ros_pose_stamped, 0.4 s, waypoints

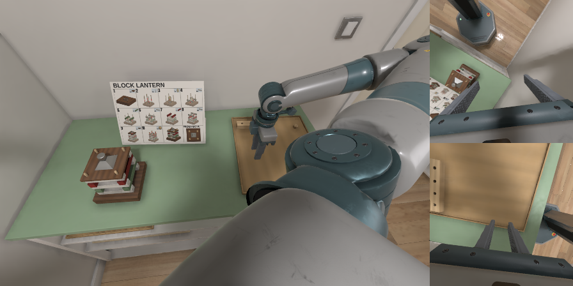R 284 -476 915, 0 0 -100, -76 65 0, 38. L 561 289 1241, 0 0 -100, 0 100 0, 128. Base. Head -46 50. Camera 107 -56 1485, 44 -46 -77, -72 -70 0
right_pose: {position: {x: 0.2835, y: -0.4763, z: 0.9152}, orientation: {x: 0.419, y: -0.908, z: 0.001, w: 0.001}}
right_gripper: {position: 0.0376}
left_pose: {position: {x: 0.5615, y: 0.2892, z: 1.2410}, orientation: {x: 0.000, y: -1.000, z: 0.000, w: 0.001}}
left_gripper: {position: 0.1280}
base: {forward: 0.0000, left: 0.0000, turn_left: 0.000}
head: {pan: -0.802, tilt: 0.879}

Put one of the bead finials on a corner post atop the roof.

right_pose: {position: {x: 0.1572, y: -0.5906, z: 0.8827}, orientation: {x: 0.418, y: -0.908, z: 0.002, w: 0.002}}
left_pose: {position: {x: 0.5615, y: 0.2893, z: 1.2410}, orientation: {x: 0.000, y: -1.000, z: 0.000, w: 0.000}}
head: {pan: -0.801, tilt: 0.879}
